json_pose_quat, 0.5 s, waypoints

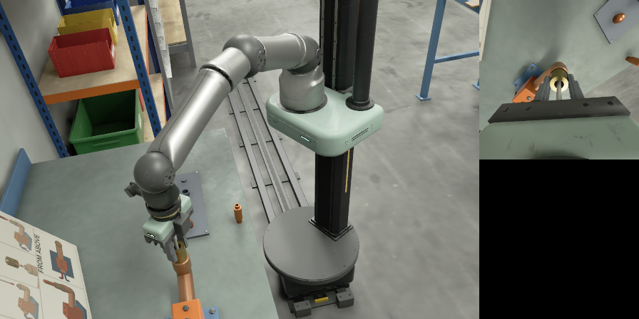R 690 268 997, 0 0 -100, -91 -40 0, 33. Base. Camera 909 881 1731, -44 -65 -62, -78 62 -10
{"arm": {"position": [0.690, 0.268, 0.997], "rotation": [0.001, -0.838, 0.546, 0.002], "gripper": 0.033}, "base": [0.000, 0.000, 0.000]}

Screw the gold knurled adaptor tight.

{"arm": {"rotation": [0.001, -0.799, 0.601, 0.002], "gripper": 0.000}}
